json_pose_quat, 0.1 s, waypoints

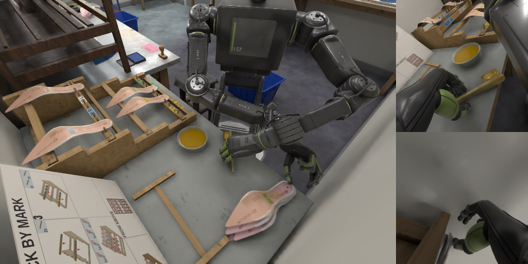R 573 219 832, 96 -2 -27, 4 100 9, 40, tips 15 20 125, 24 74 125, 7 74 125, -10 40 66, -22 39 60. L 502 5 819, -15 -13 -98, -20 98 -10, 25, tips 15 -26 125, 21 -67 126, 4 -67 125, -13 -67 122, -27 -70 110. Base. Camera 924 -16 1387, -65 -16 -75, -23 97 -1
{"right": {"position": [0.573, 0.219, 0.832], "rotation": [0.605, 0.043, 0.795, 0.023], "gripper": 0.040, "thumb": [0.015, 0.020, 0.125], "index": [0.024, 0.074, 0.125], "middle": [0.007, 0.074, 0.125], "ring": [-0.010, 0.040, 0.066], "little": [-0.022, 0.039, 0.060]}, "left": {"position": [0.502, 0.005, 0.819], "rotation": [0.082, 0.094, -0.991, 0.056], "gripper": 0.025, "thumb": [0.015, -0.026, 0.125], "index": [0.021, -0.067, 0.126], "middle": [0.004, -0.067, 0.125], "ring": [-0.013, -0.067, 0.122], "little": [-0.027, -0.070, 0.110]}, "base": [0.000, 0.000, 0.000]}

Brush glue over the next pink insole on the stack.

{"right": {"position": [0.573, 0.218, 0.832], "rotation": [0.600, 0.049, 0.798, 0.027], "gripper": 0.041, "thumb": [0.018, 0.020, 0.125], "ring": [-0.009, 0.040, 0.066], "little": [-0.021, 0.039, 0.060]}, "left": {"position": [0.502, 0.004, 0.819], "rotation": [0.082, 0.098, -0.990, 0.057], "gripper": 0.009, "thumb": [0.017, -0.044, 0.123], "index": [0.021, -0.061, 0.126], "middle": [0.004, -0.060, 0.125], "ring": [-0.013, -0.059, 0.122], "little": [-0.028, -0.065, 0.110]}}
